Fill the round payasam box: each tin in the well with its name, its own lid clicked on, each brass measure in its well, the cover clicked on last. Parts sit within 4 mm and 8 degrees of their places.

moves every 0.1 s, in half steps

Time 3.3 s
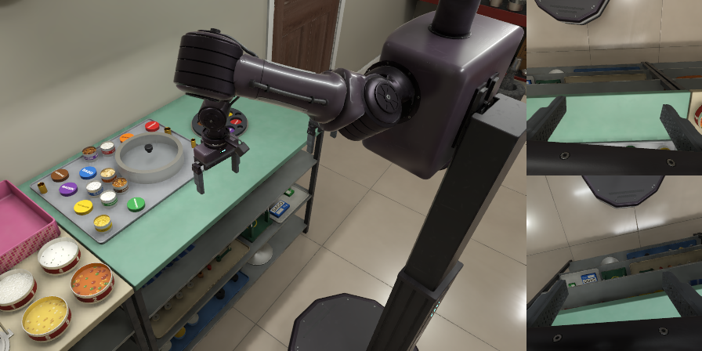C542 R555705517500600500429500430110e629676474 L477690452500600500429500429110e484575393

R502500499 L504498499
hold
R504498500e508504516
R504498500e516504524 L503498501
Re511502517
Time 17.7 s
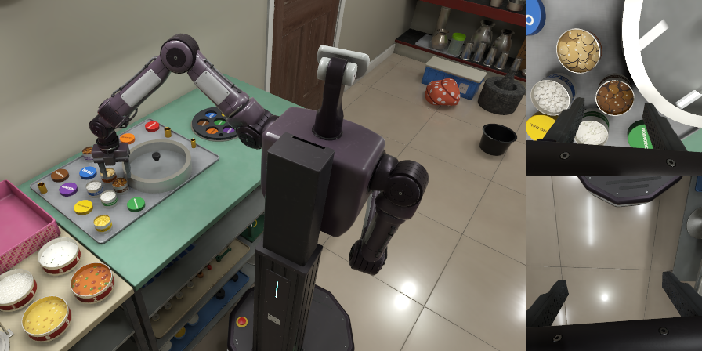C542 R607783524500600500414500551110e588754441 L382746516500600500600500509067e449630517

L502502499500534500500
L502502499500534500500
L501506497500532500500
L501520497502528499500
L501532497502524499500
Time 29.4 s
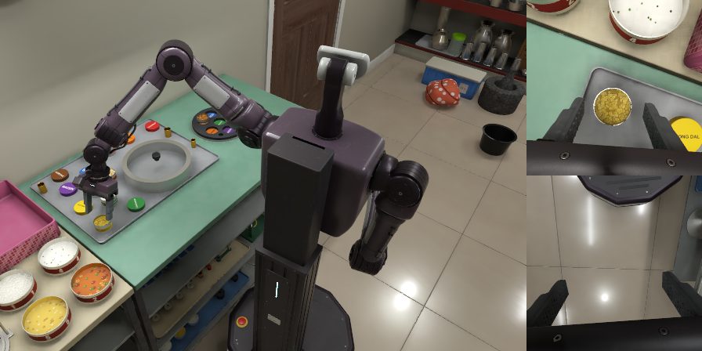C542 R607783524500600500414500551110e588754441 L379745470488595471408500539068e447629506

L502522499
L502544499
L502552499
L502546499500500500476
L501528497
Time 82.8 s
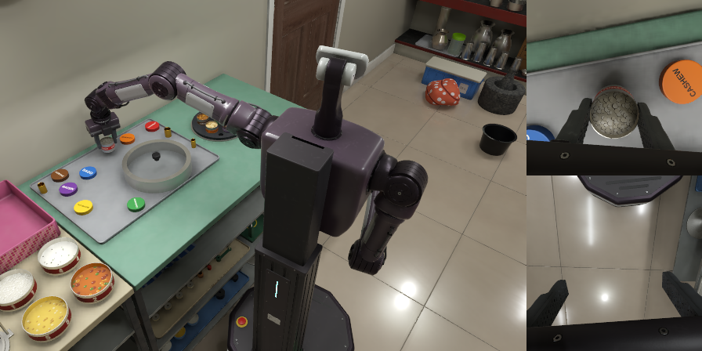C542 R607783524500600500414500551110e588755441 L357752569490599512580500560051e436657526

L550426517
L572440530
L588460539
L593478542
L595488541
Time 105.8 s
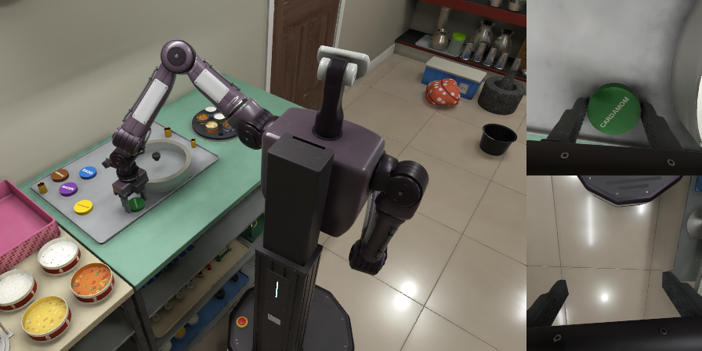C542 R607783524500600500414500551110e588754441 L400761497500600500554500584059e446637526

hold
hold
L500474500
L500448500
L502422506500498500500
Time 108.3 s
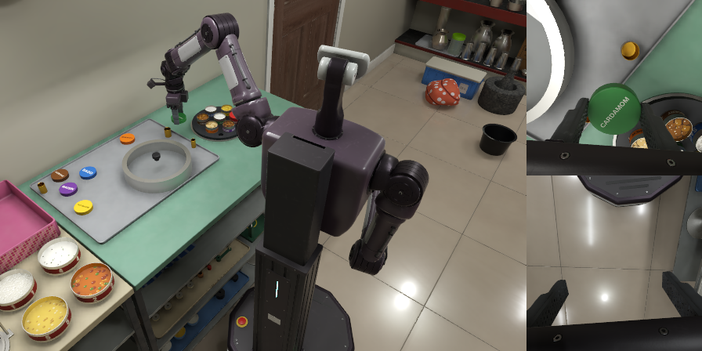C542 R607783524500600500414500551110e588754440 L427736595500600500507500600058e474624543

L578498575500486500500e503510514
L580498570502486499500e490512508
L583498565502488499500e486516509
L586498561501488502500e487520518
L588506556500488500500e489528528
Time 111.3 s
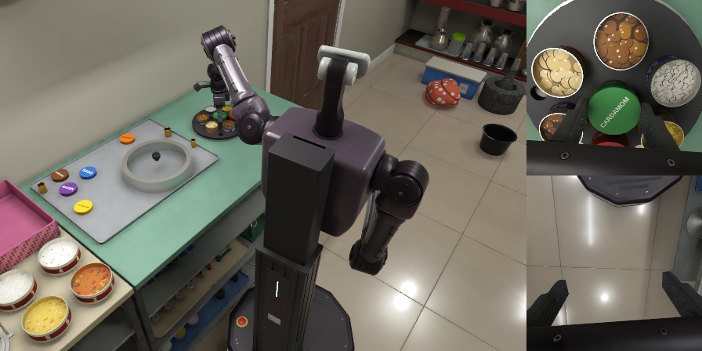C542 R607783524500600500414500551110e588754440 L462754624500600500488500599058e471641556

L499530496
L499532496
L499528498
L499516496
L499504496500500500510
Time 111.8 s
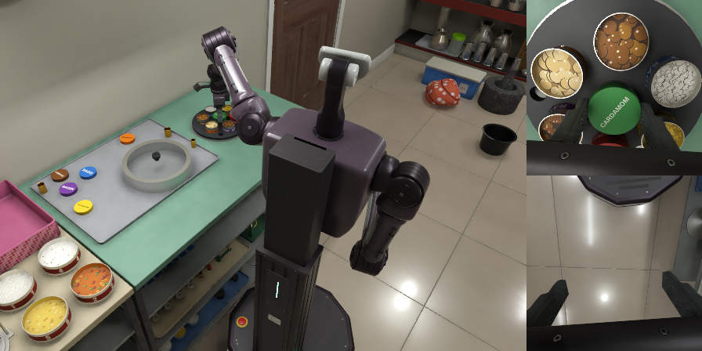C542 R608784524500600500414500551110e588754441 L462754624500600500488500599058e471642557

L499502496500500500506
hold
hold
L501502497
hold
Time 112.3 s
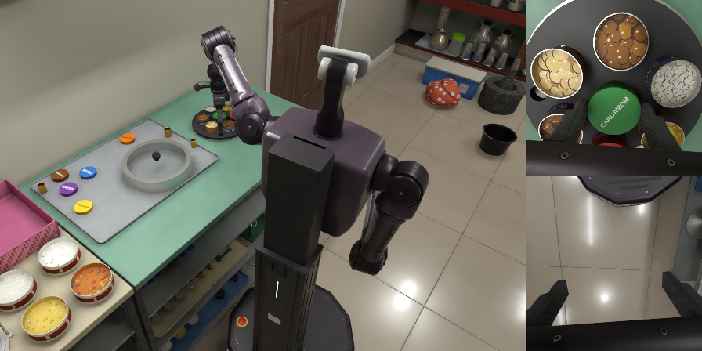C542 R607783524500600500414500551110e588754441 L462755624500600500488500599064e470641557

hold
hold
hold
hold
hold
hold
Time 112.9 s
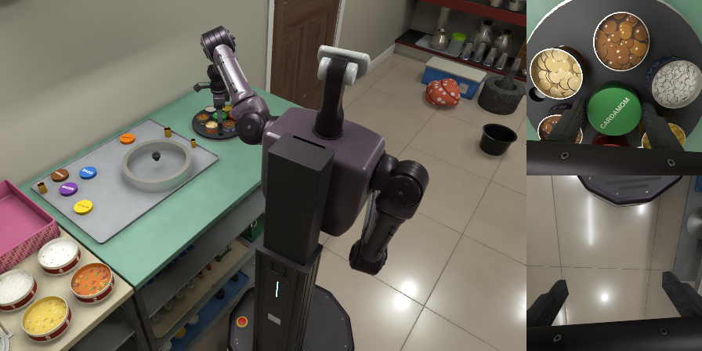C542 R607783524500600500414500551110e588754440 L462755624500600500488500599064e470641557

L499474496
L492448490
L468440472501500502500
L441446452499500503512e489462461
L423468439499500503500e483470461
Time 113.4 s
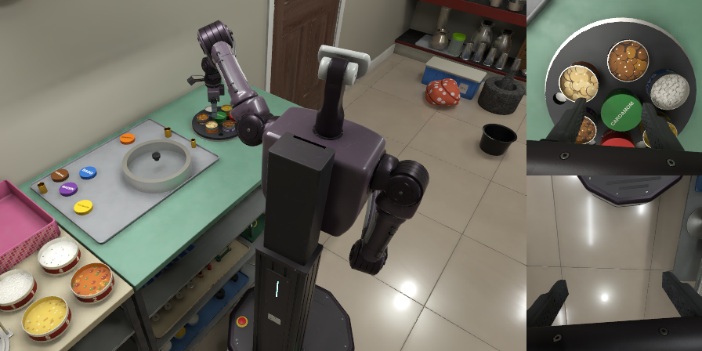C542 R608783524500600500414500551110e588754440 L457745620499600500488500599064e469633549

L415488434500500504500e478482464
L412498433e474490467
L414498432499500503500
L414498432500500504500
L413498430500500504500
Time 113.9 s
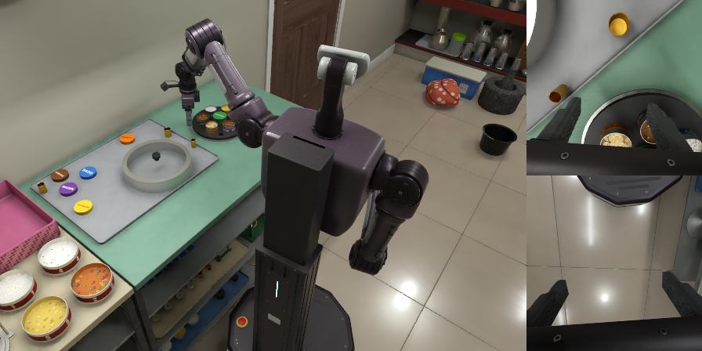C542 R607783524500600500414500551110e588754440 L431743600496600500488500599076e462629538

L413498430500500504500
L412498433500500504500
L412498433500500504500
L414498432500500504500e487504488
L414498432
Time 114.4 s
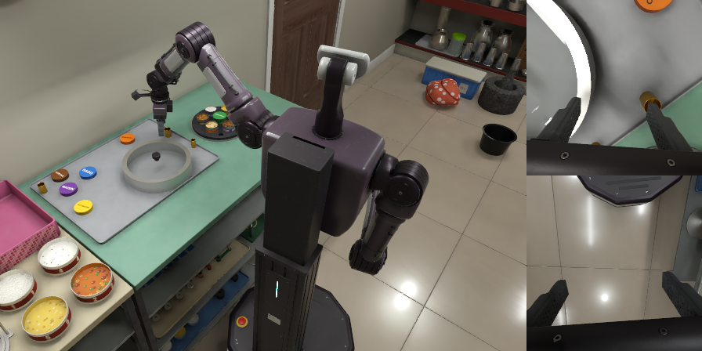C542 R607783524500600500414500551110e588754440 L407743581493600499488500599076e457629532

L414498432500500504500
L412498433
L412496431500500504500
L413498430500500504500
L414498432500500504500
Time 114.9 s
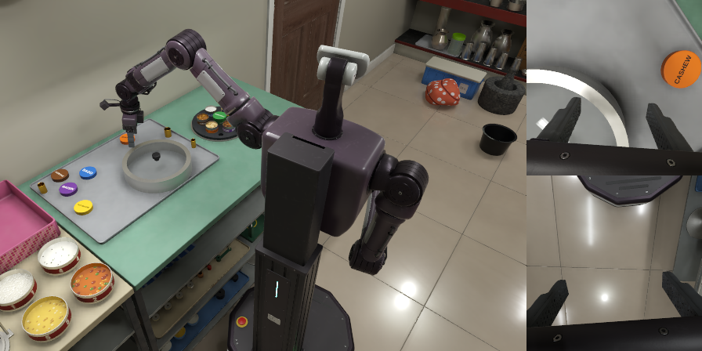C542 R607783524500600500414500551110e588754441 L382742563489599499488500599076e450633527

L412498433500500504500
L412498433
L414498432500498504500
L414500432
L417508435500500504500
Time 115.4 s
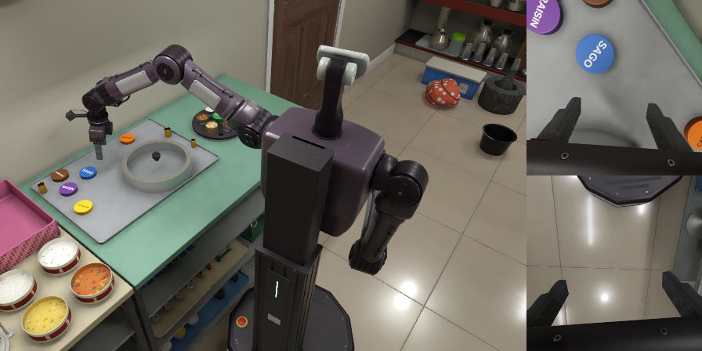C542 R607783524500600500414500551110e588754441 L358743545487599498487500599076e440643522

L428520442
L453530462
L478532483501500502500
L493518494
hold
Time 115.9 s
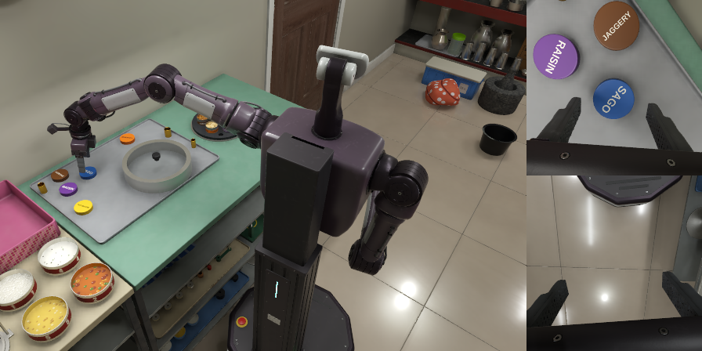C542 R607783524500600500414500551110e588754441 L346750536485599498487500599076e434655519

hold
hold
L501500497
hold
L501510497
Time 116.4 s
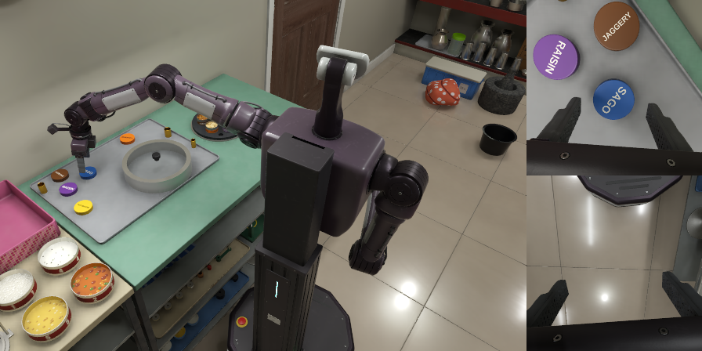C542 R607783524500600500414500551110e588754441 L346750536485599498487500599076e434655519

L501528497
L504544499
L502550499
L501538497501500502472
L502518499
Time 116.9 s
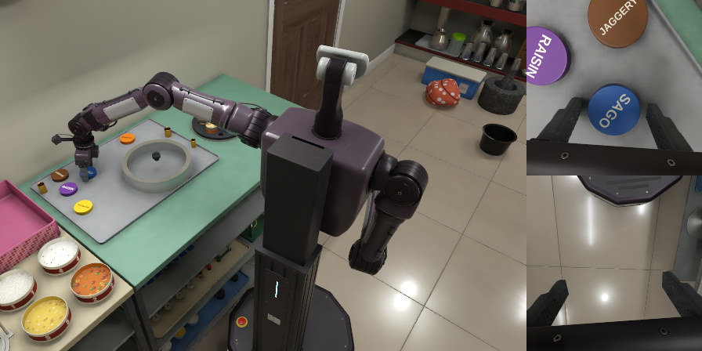C542 R607783524500600500414500551110e588754441 L346761536485599498487500599076e432661519

hold
L503498497
L503498497
hold
hold
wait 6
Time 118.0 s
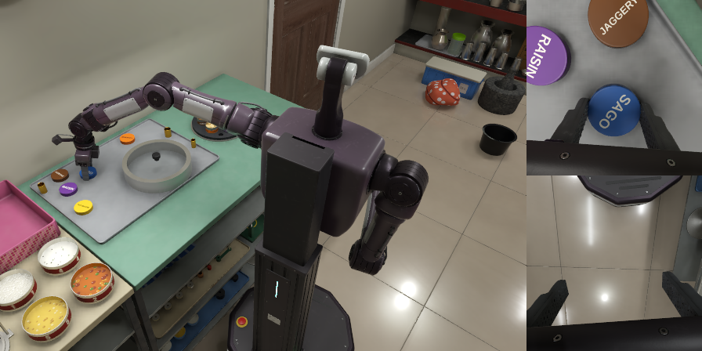C542 R607783524500600500414500551110e588754441 L346761536484599498487500599058e432662519

L504476499
L507452502500502500500
L521434516500506500500
L541430534500510500500
L556440551500514500500
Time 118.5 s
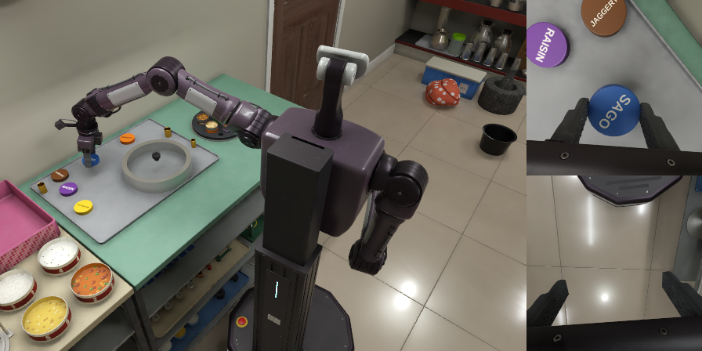C542 R607783524500600500414500551110e588754441 L352747541484599499493500600058e436650521

L567460564500520500500
L573478568499522498500e540456532
L576488569501520497500e538464533
L576494569502520499500e534470528
L574496570502522499500
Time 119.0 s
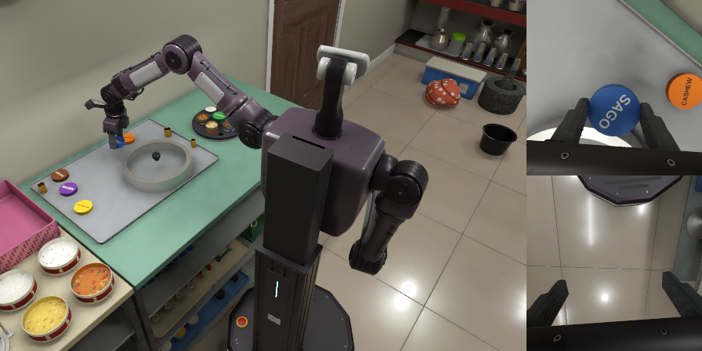C542 R607783524500600500414500551110e588754441 L371742559484599502511500599058e448636528

L574498570500522500500
L576498569500522500500
L576498569499522498500
L574498570502520499500
L576498569502520499500
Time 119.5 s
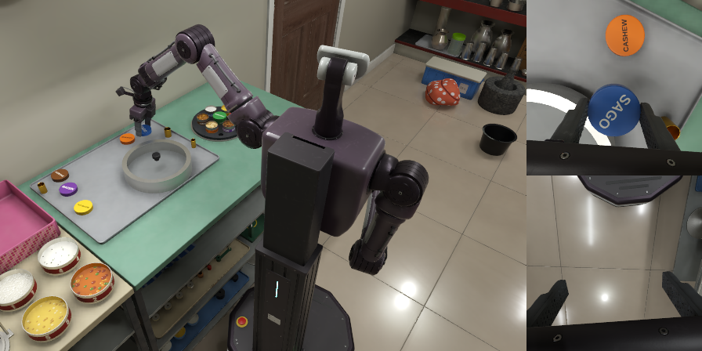C542 R607783524500600500414500551110e588754441 L393743582485599505533500594058e456631535

L576496569500522500500
L576498569500522500500
L574498570502522499500
L576498569501522497500e529502532
L575498568500520500500
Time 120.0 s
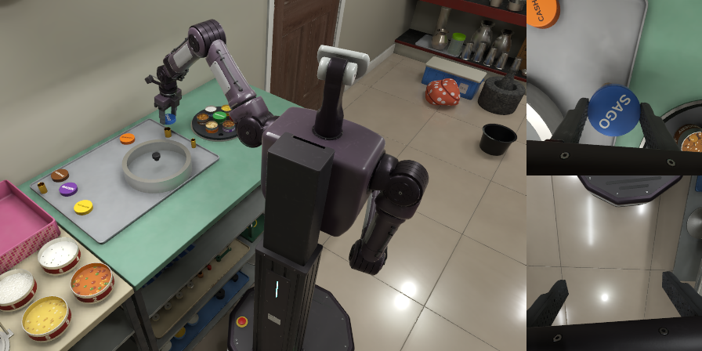C542 R607783524500600500414500551110e588754440 L412742600487599508551500586058e464630542

L576496569500520500500
L576496569502522499500
L573498568502522499500
L576498569500522500500e520518531
L576498569500522500500e511524530
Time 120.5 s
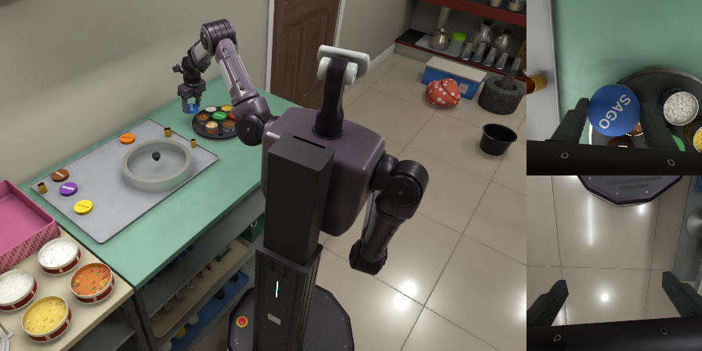C542 R607783524500600500414500551110e588754440 L435742622489599510569500572058e472632550

L575500568502520499500e512528532
L569508563502520499500e521530537
L562516556500518500500
L542522537500512500500
L522524519502506499500
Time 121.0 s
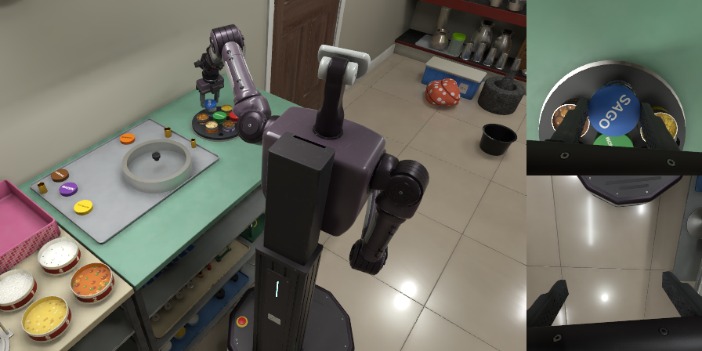C542 R608784524500600500414500551110e588754440 L451747637490599512579500561058e477640559

L508516505
hold
hold
hold
L501502497
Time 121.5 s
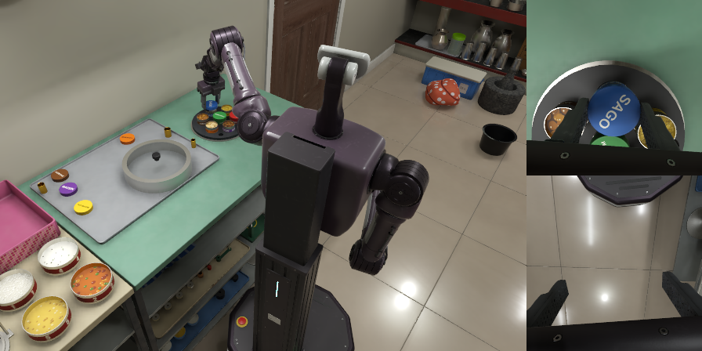C542 R607783524500600500414500551110e588754440 L451749638491599513579500561058e477641560

L499508498
L499514498
L501516497
L501510497
hold
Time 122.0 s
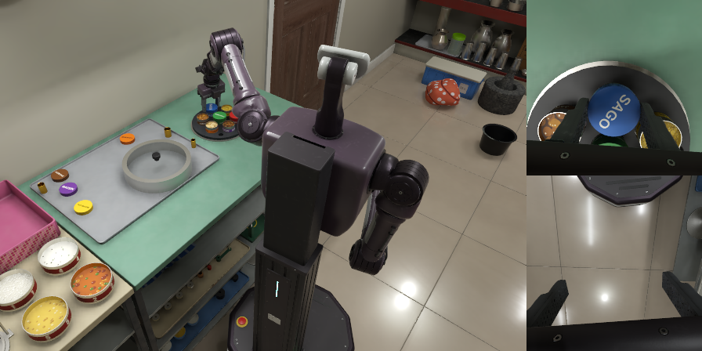C542 R607783524500600500414500551110e588754440 L451753638491599512579500561058e476644561

hold
hold
hold
L501506497
L499516498
L499524498
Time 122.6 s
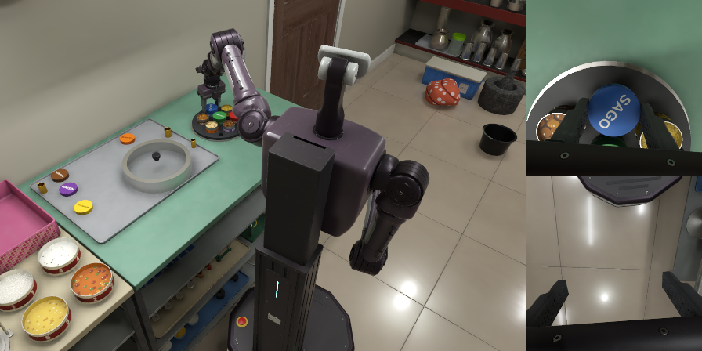C542 R608783524500600500414500551110e588754440 L451753638490599512579500561058e477644562

L497536499
L497538499
L499534498
L500514496
L500502496497500499510
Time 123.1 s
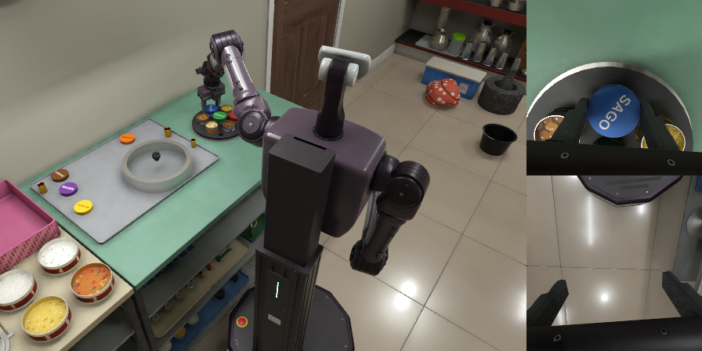C542 R607784524500600500414500551110e588754441 L451754638490599514579499561058e476646562

L500500496497500499506
hold
hold
hold
hold
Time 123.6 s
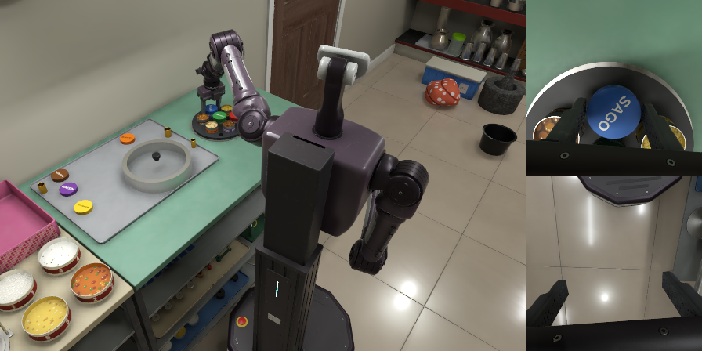C542 R607783524500600500414500551110e588754440 L451755638491599513579500561064e476645562

hold
hold
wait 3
L499496496
hold
hold
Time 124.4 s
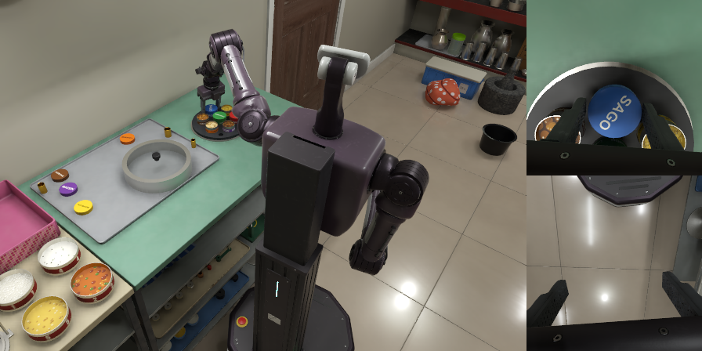C542 R607783524500600500414500551110e588754440 L451755638491599513579500561064e476645562

hold
L501474497
L498450494
L485432484500496500500
L469430469500492500512
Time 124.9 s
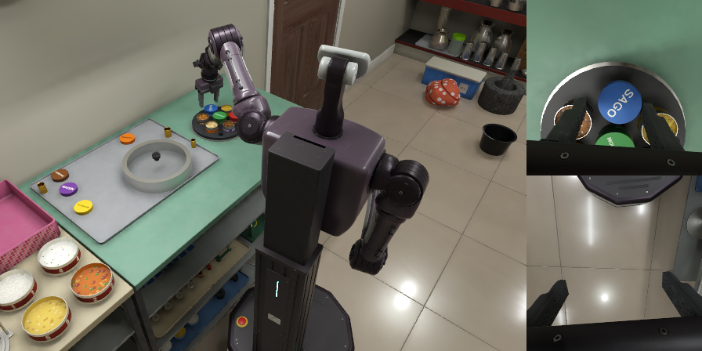C542 R608783524500600500414500551110e588754440 L449744636491599512578500562064e476639558

L447454450500488500500
L427484434500484500500
L421500427500482500500
L423498427500482500500
L426498425498482501500
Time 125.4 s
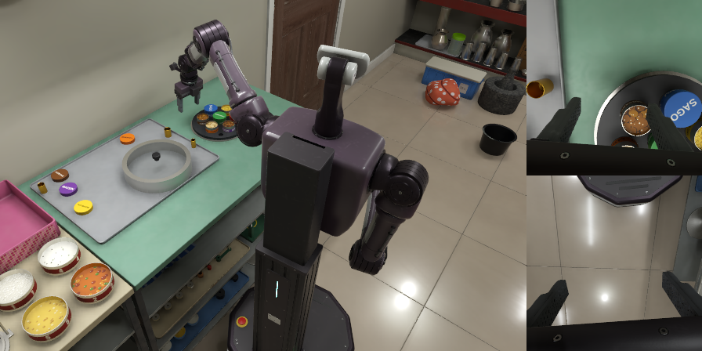C542 R607783524500600500414500551110e588754440 L429740618489599511567499574076e467632547

L428498425498482501500
L427498421501482502500
L429498420501482502500
L433496419500482500500
L434496418500482500500
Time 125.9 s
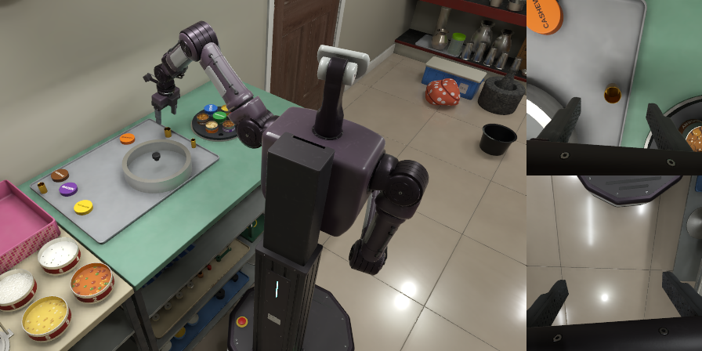C542 R607783524500600500414500551110e588754440 L409740596487599509554499584076e459630536

L436498415500482500500
L436498415498482501500e486498473
L439498412498484501500e489498476
L440498411500484500500
L442498411500482500500
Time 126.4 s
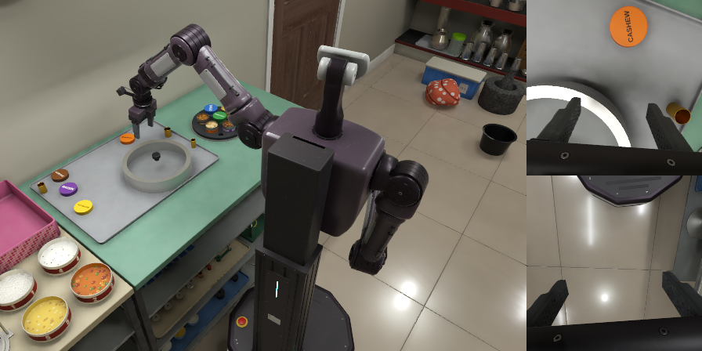C542 R607783524500600500414500551110e588754441 L392740573486599506539500592076e454628526

L444498410500482500500
L446498409500482500500
L447498407500482500500
L451498405501484502500
L451498405499484503500
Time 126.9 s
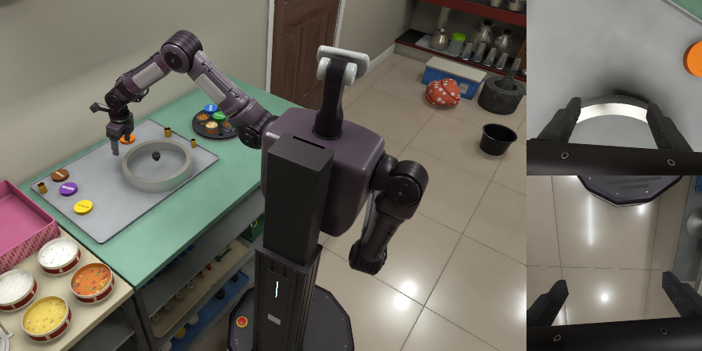C542 R607783524500600500414500551110e588754441 L377740547485599504523500597076e450629517

L453498405498482501500
L457498403500482500500
L458498402500482500500
L460498402500482500500
L462498401500482500500
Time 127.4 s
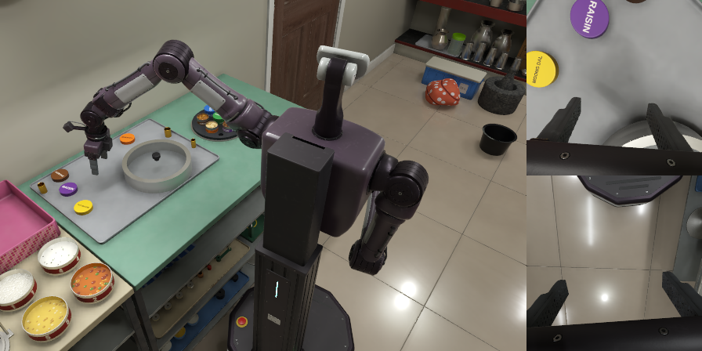C542 R607783524500600500414500551110e588754441 L366740523485599501507500600076e445631507

L463498398500482500500
L468498399500482500500
L470502400498482501500
L473518414498484501500
L479536433501488502500
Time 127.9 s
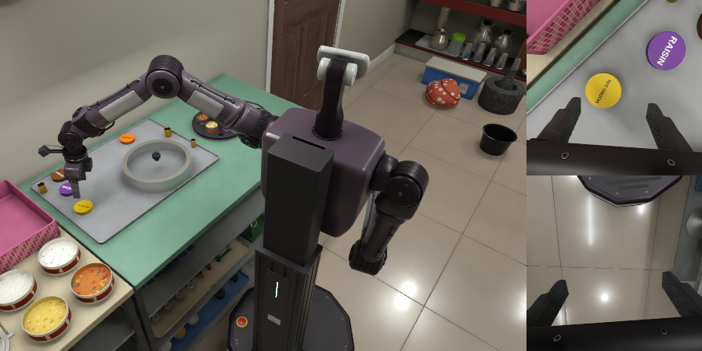C542 R607783524500600500414500551110e588754441 L356743495485599499489500599076e441637497

L489542461501494502500
L497538486
L502520499
hold
hold
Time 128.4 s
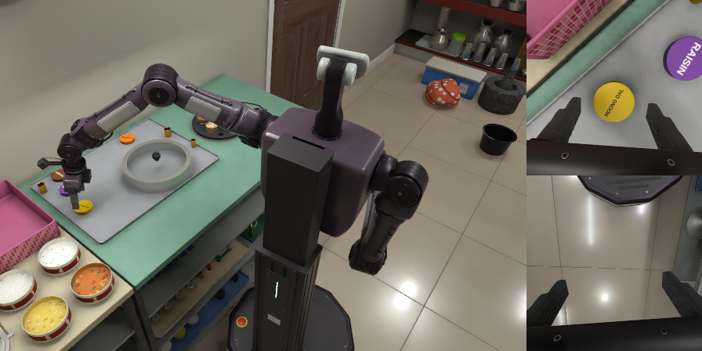C542 R607783524500600500414500551110e588754441 L355750492484599498488500599076e438643495

hold
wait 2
L502500499
L503500501
hold
hold
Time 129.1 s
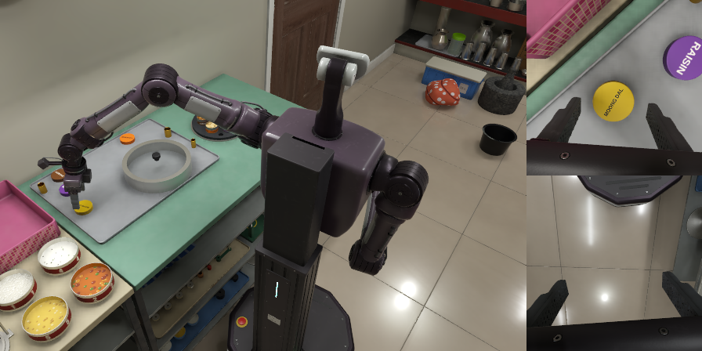C542 R607783524500600500414500551110e588754441 L355750492484599498488500599076e438642495

hold
L499520498
L499540498
L502548499
L502544499500500500472
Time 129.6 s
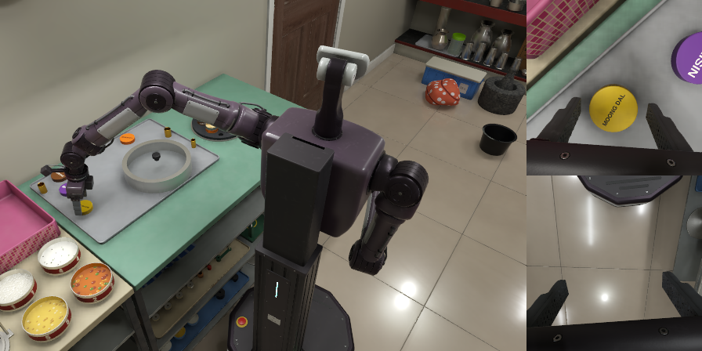C542 R607783524500600500414500551110e588754441 L355759492485599498488500599076e435647495

L502526499
L502508499
hold
hold
hold
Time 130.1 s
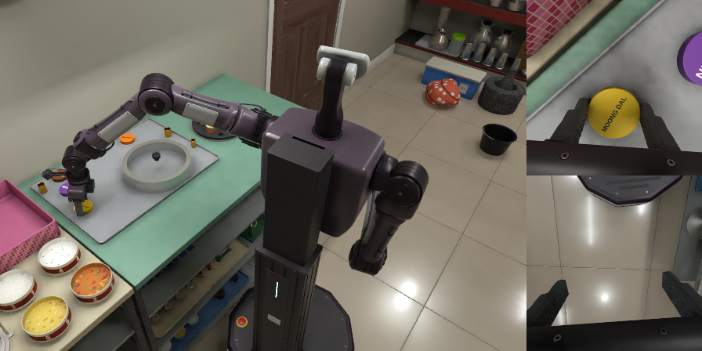C542 R607783524500600500414500551110e588754441 L355761492484599498488500599058e434649494

hold
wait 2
L502474499
L504446505500502500500
L510424520500508500500
L518418542500514500500
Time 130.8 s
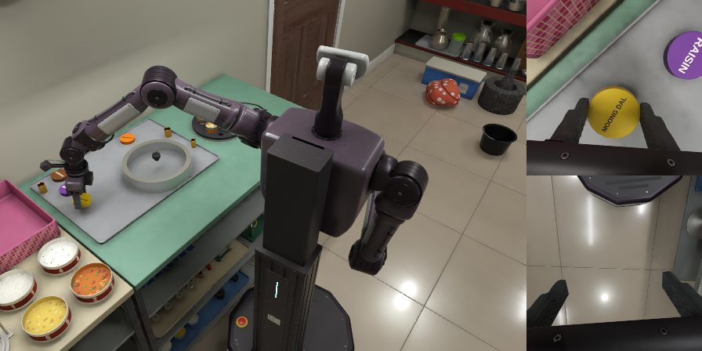C542 R607783524500600500414500551110e588754441 L356751494484599499491500600058e438642496

L526438569500524500500
L535466592500532500500
L539488601500534500500
L543496601501534497500
L545498601502536499500
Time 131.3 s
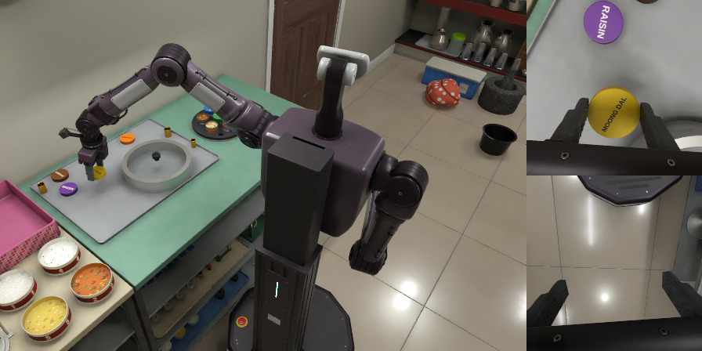C542 R607783524500600500414500551110e588754441 L364742516484599502516501599058e445632506

L546498598500536500500
L551498598500534500500
L552500598502534499500e519490544
L555500594502534499500e518492542
L557498594500534500500
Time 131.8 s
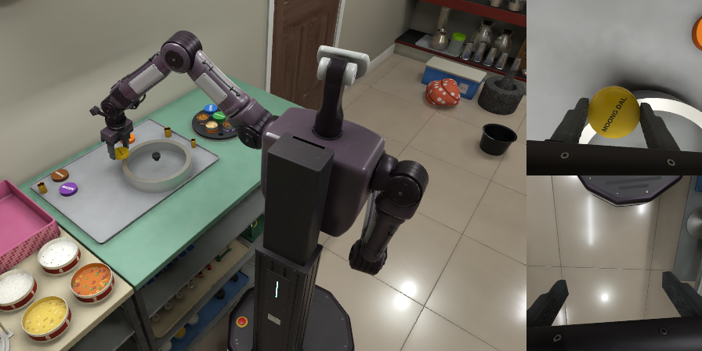C542 R607783524500600500414500551110e588754441 L379742547486599508550500586058e450628517

L557496592500534500500
L560498589502534499500
L561498588502534499500
L563498587502534499500
L568498588500534500500
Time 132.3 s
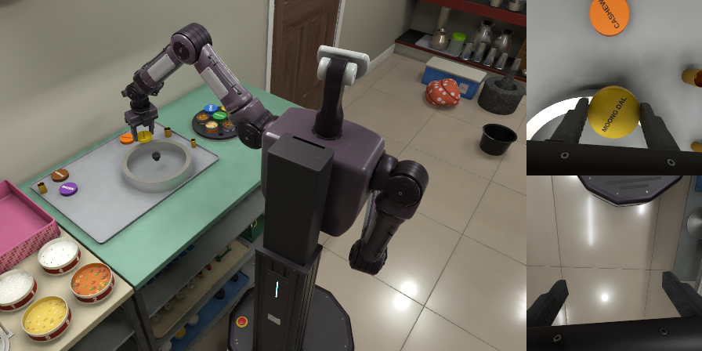C542 R607783524500600500414500551110e588754441 L396742572490599512576500565058e456627526

L569498585500534500500
L570498582502534499500
L571498580502532499500
L575498578500532500500
L577496578500534500500
